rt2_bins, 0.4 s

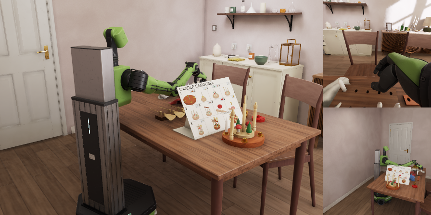R 815 -148 133, 34 40 -85, 82 -57 6, 26, tips 16 26 124, 24 67 125, 7 67 125, -10 41 65. Base. Camera -1261 -1287 672, 78 56 -30, 58 -82 -2

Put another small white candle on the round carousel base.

0 128 127 128 128 128 128 186 128 128 128 128 128 128 128 128 128 128 128 128 139 128 133
